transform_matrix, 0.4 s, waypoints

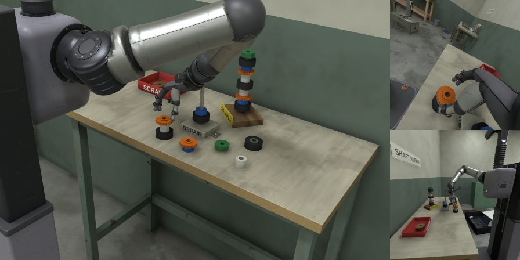R 353 -79 877, -33 9 -94, 25 97 0, 60, tips 12 3 104, 20 75 106, 5 75 105, -8 34 56. Base. Camera -429 -761 1396, 70 52 -48, 61 -79 4
matrix: -0.908 0.254 -0.333 0.353 0.239 0.967 0.087 -0.079 0.344 -0.001 -0.939 0.877; gripper: 0.060; thumb: 0.012 0.003 0.104; index: 0.020 0.075 0.106; middle: 0.005 0.075 0.105; ring: -0.008 0.034 0.056
base: 0.000 0.000 0.000

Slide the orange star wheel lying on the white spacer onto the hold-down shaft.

matrix: -0.908 0.254 -0.333 0.353 0.239 0.967 0.087 -0.079 0.344 -0.001 -0.939 0.854; gripper: 0.059; middle: 0.005 0.076 0.105
